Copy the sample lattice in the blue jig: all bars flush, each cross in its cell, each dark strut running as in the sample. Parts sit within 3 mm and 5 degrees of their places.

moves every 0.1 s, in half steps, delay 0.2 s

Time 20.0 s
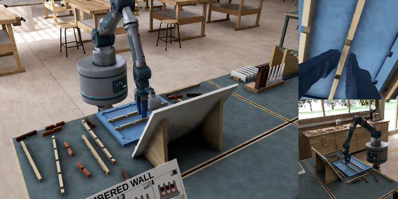C528 R493683564503600497557496418024e466542614

R420428433502460503500
R411446426501456504500
R407460422499454503500
R405470424499452503500
R404478422501452502500
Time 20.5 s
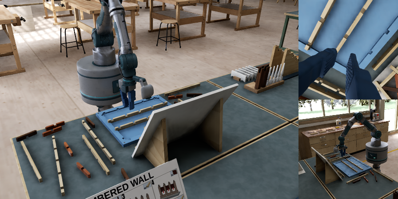C528 R475668548502600498581497441024e451536613

R405484421501452502500
R405490421499452503500
R407492422499452503500
R415494431499458503500
R427496443499464503500
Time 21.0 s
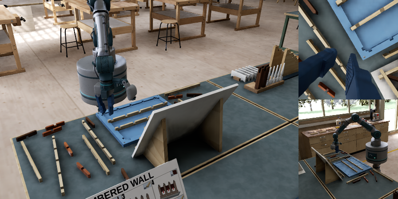C528 R447665524501600500599499485024e438543603

R446498457499472503500
R464498471498482501500
R481496486500490500500
hold
hold
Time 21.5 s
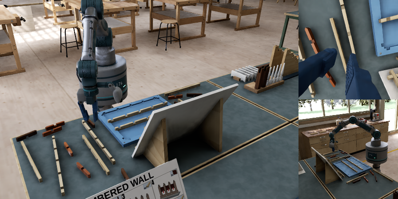C528 R437665516500600500600500504024e432550597

R499498503
hold
hold
B500498500
B499488500
B498473500
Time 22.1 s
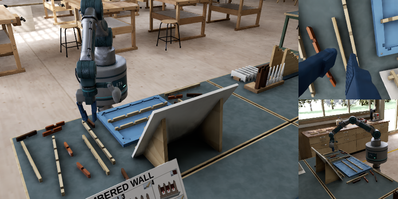C528 R437665515500600500600500504024e432551597

B497459500
R496500498500500500500 B497453500
B497455500
B498466500
B499482500
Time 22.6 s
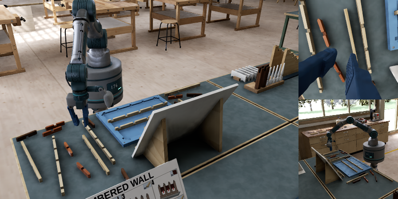C528 R425665501500600500600500504024e419551582

hold
hold
hold
hold
hold
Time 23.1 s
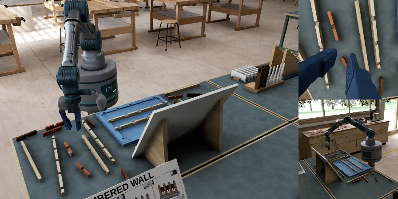C528 R422664497500600500600500504024e417550579

hold
hold
R499500503
R499510503e499520496
R499526503e499536496
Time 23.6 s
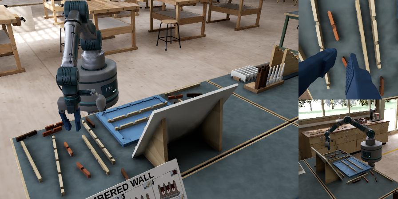C528 R422665497500600500600500504024e417551579

R499542503e499548496
R499550503e500554493
R499548503e501554494
R499544503e499552496
R499538503e501548497
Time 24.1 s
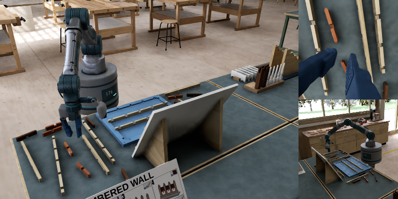C528 R422676497500600500600500504024e417561578

R499540503e501548497
R499536503e501546497
R499524503e500538500
hold
hold
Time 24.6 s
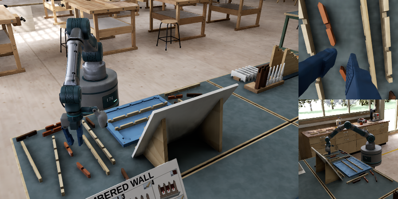C528 R422686497500600500600500504024e417572578

hold
hold
hold
R483498489500492500500
R464496474500482500500
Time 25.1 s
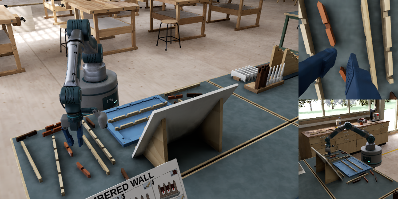C528 R422686496500600500600500504024e417572578

R441500453501470497500
R427502440501464497500
R427510440499464498500
R441514453499470498500
R465520472497480499500
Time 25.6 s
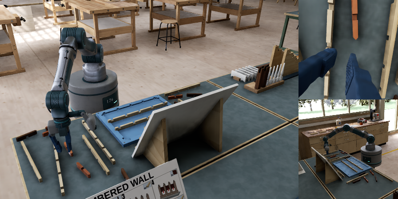C528 R406688483502600501595498532024e409584571

R482522488498490501500
R495514496
hold
hold
hold
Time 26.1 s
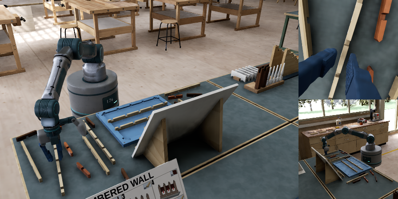C528 R402692479502600501592498538024e406592568

R499518503
R499538503
R499550503
R498544501
R498528501497500499500
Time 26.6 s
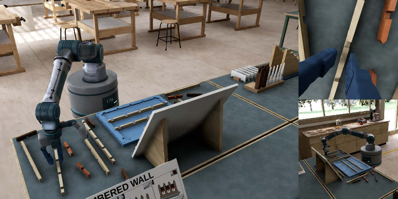C528 R402699479501600501592498538024e406596567

R497512502
R497500502
hold
hold
R499496503500500500476
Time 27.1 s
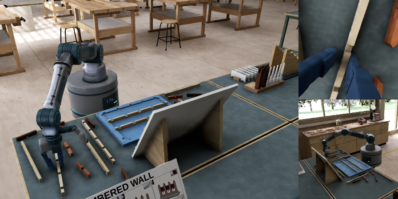C528 R402703479502600500592499538024e406598566

hold
hold
hold
hold
hold
hold
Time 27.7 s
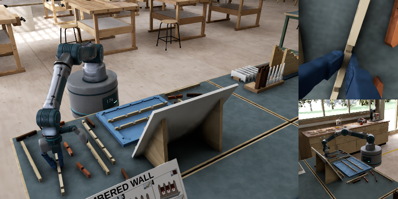C528 R402703479502600500592498538011e406598566

hold
R499474503
R501450504
R505430511500502500500
R512432526500508500500
R528444554500516500500
R546464585500526500500
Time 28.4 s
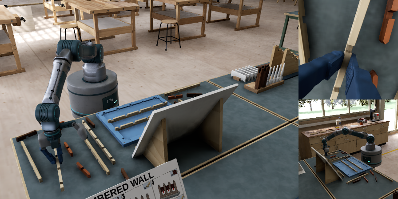C528 R402693480502600500593499537011e407589569

R559482605503532501500
R560490611503534501500
R561496613502534499500
R563496614502534499500
R563498614502536499500
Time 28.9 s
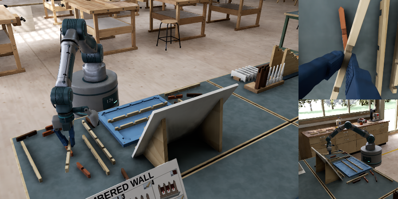C528 R415687503501600499599499512011e414565584

R561498613502536499500
R561498613502534499500
R561496613502534499500
R561496613502534499500
R561496613502536499500
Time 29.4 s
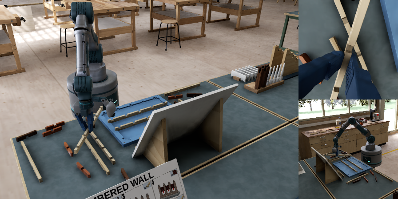C528 R431687532501600498598499480011e422551599

R563498614502536499500
R563498614502534499500
R561498613502534499500
R563496612502534499500
R563498612502534499500
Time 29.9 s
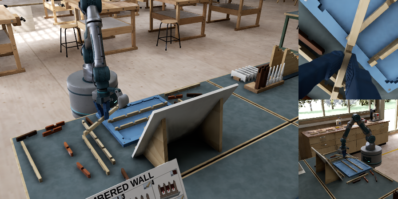C528 R447687561500600498587499450011e431542613

R563498612502534499500
R562498610501534497500
R560498607501534497500
R551498593502528499500
R542500575503522498500
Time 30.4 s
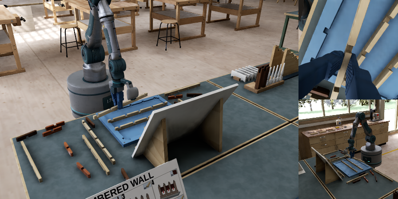C528 R464687590500600497566498425011e439537628

R529504552503516498500
R519506533502510499500
R508504516
R503500505502502499500
R500498500
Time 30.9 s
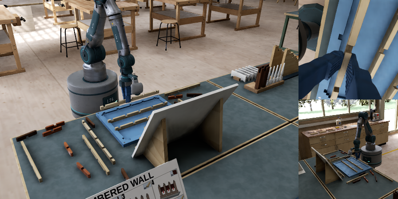C528 R472689605500600498553498416011e443537633

hold
hold
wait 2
R500500500
hold
hold
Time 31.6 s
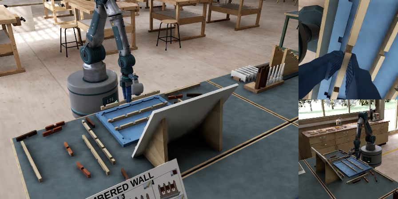C528 R472689605500600499553499415011e443537633

hold
R497516502496500498500
R497534502495500496500
R497538502496500498500
R498528501
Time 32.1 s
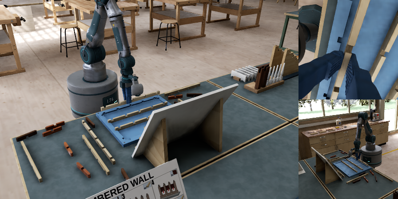C528 R472694605502600496553496415011e446539630

R499518503
R499514503
R498512501
R498510501
R498508501
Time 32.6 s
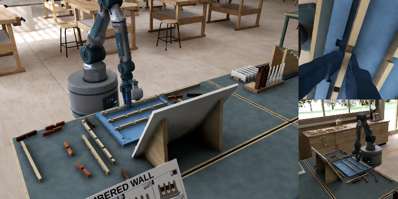C528 R472699605502600496553496415011e451543626

R498506501
hold
hold
R498498501
hold
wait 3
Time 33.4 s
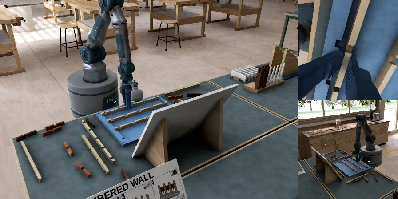C528 R472700605502600496553496415011e452544625

hold
hold
hold
R498498501500500500514
R498498501500500500507
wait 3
R500498500
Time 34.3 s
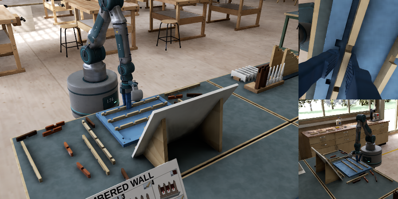C528 R472700605502600496553496415018e452544625

R502492499
R502474499
R499456498500498500500
R495448492500494500500
R489452476500486500506
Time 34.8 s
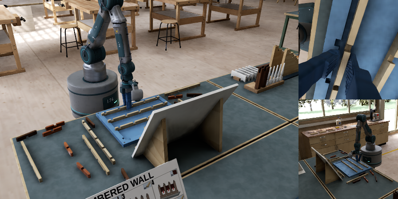C528 R472697605502600496553496415018e448541628

R480464447500472500500
R470478421499458503500
R463490407499450503500
R462496401499446503500
R461498399499444503500
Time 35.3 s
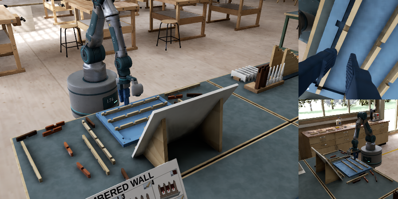C528 R467688592502600497572496430024e439538626

R460498397499444503500
R461498399499444503500
R461498399498444501500
R461498399498444501500
R461498399498444501500
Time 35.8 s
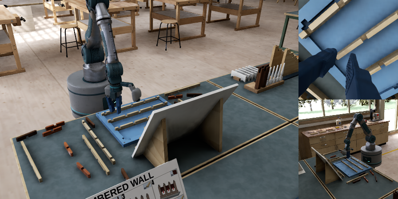C528 R457687562502600499598498479024e434544612

R461498399498444501500
R462498401498446501500
R461498404498446501500
R464500409498450501500
R470504421498456501500
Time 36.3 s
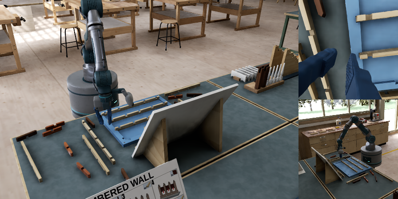C528 R448687538502600500597498524024e429552598

R477510439498466501500
R483516463498478501500
R492518484498490501500
R498510497
hold
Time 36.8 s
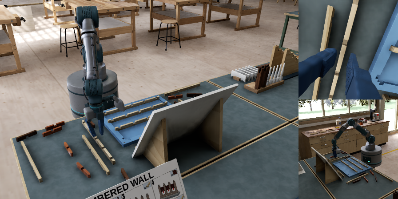C528 R441691522502600501585498553024e426560589

hold
R499498503500500500500
hold
R499502503
R499518503
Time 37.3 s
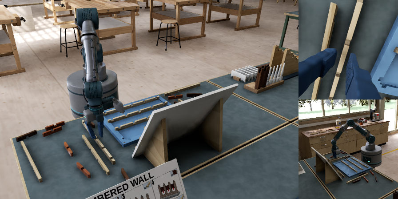C528 R441692521502600501585498553024e426561589

R499538503
R499548503
R498544501
R496526501
R496510501
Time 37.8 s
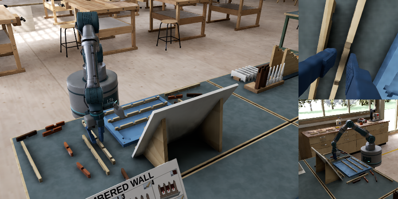C528 R441702521502600501585498553024e427566584

hold
R499498503
R498498501500498500476
hold
hold
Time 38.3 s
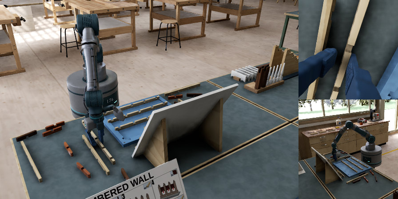C528 R440703521502600501584498554022e427567583

hold
hold
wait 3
R501496504
R501494504
hold
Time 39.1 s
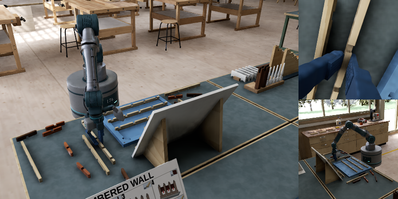C528 R440703521502600501584498554011e427567583

hold
hold
R499476503
R501454504
R504436507500498500500
R513434516500492500500
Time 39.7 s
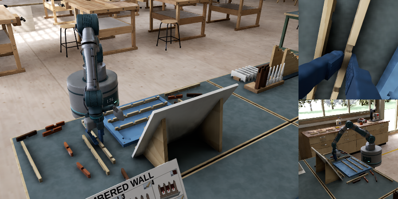C528 R441700521502600501584498554011e427564586

R533446533500476500500
R557462554500462500500
R575480564501452502500
R583490565501446502500
R587496565500444500500
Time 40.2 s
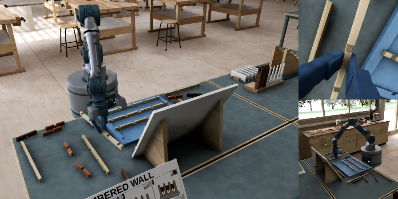C528 R449687529501600500572499570011e432555596

R588496562500444500500
R591496555502446499500
R593496551502446499500
R595498548502444499500
R598498544500444500500
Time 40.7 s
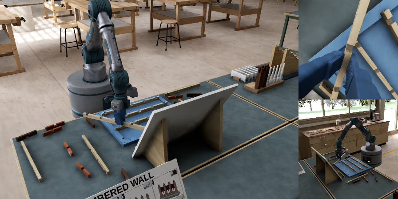C528 R472687544500600501529499596011e444553603

R599498538502444499500
R601496534501446497500
R601496530502448499500
R597498525500450500500
R585500516500456500500
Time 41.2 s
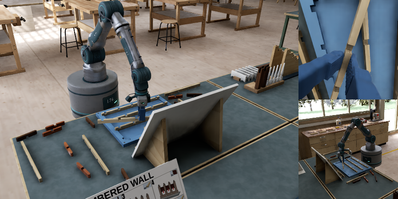C528 R498687554499600501479499598011e457556608

R568500513501464497500
R546502508501476497500
R528504506499486498500
R512504504500494500500
R504500502
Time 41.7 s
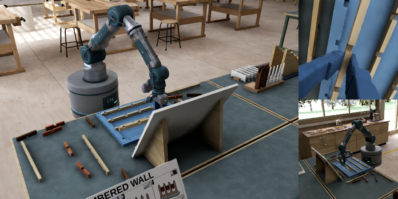C528 R517688558499600501448498586011e466562609

hold
R498496501499500498500
R498496501
hold
hold
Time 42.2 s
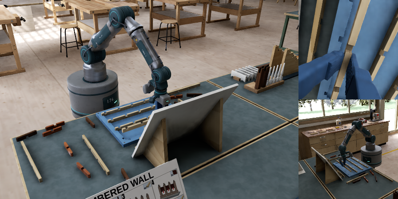C528 R518689558499600501447499585011e466562609

hold
R498498501
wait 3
R499516503501500502500
R501536504
R501540504501500502500
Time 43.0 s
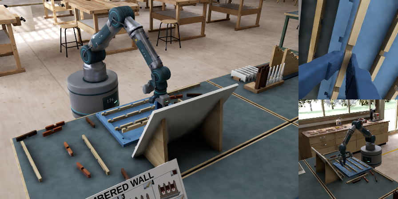C528 R518691558499600502447498585011e467563608

R499530503
R498518501
R498516501
R499512503
R499508503
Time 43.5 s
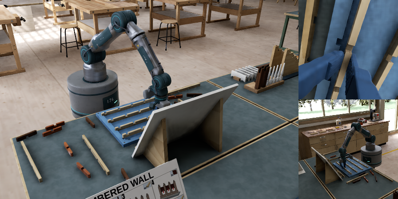C528 R518698558498600502447497585011e469567605

R499506503500500500500
R498506501
hold
hold
R498500501500500500515
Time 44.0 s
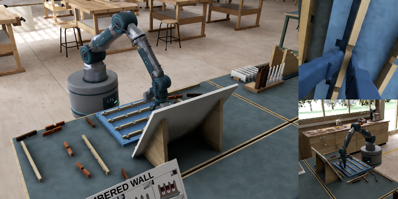C528 R518700558498600502447497585011e470569605

R498500501500500500507
hold
R500500500
hold
hold
hold
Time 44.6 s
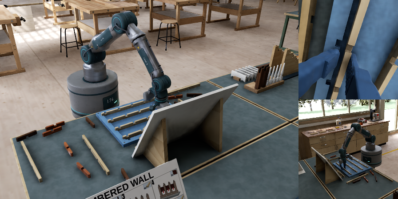C528 R518700558498600502447497585018e470569605

R498496504
R496492505
R498474504
R499454503
R505442497
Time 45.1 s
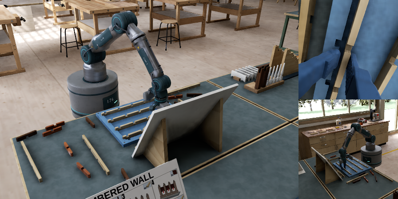C528 R518699558498600503447497585018e469567605

R511446488497500499503
R530460461492502495500
R546478442488502493500
R550496434488502493500
R544508443488502493500
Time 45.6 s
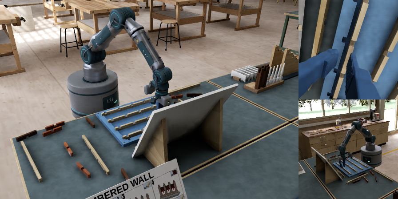C528 R522688553500600499448501585021e468566606

R528516465491502494500
R512520485
R502514496
hold
hold
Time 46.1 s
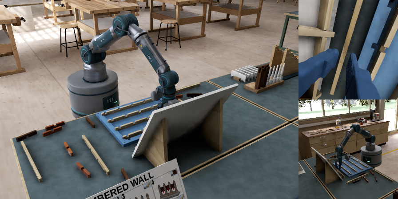C528 R530692543504600493449508586021e472572603

R499496503
hold
hold
R498518501
R497538499
R497550499
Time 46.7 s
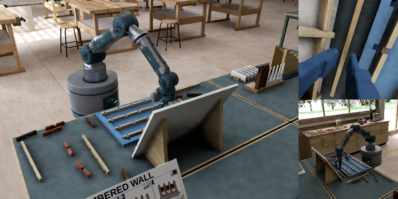C528 R530694542505600492449509585021e472573602

R498546501
R502530499499500498500
R502512496
R502500496
hold
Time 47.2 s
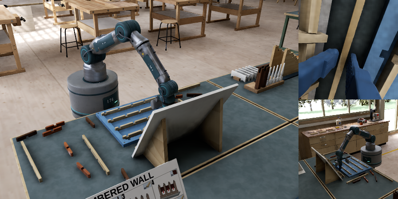C528 R530703542505600492449509585021e474579600

hold
R499498503500500500479
hold
hold
R498496501
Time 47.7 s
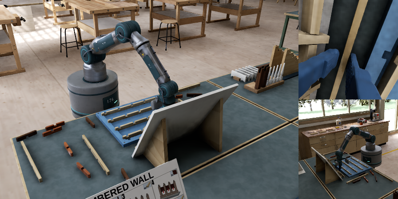C528 R531703541505600492449509586011e474579599

hold
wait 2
R498492504
R497484507
R497470509
R495458510
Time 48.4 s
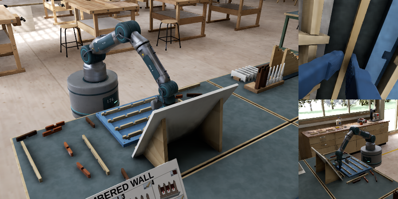C528 R530703541505600492449509586011e474578600

R494448509
R495446508500498500500
R498452516501492502500
R500460529501480502500
R500474555501464504500
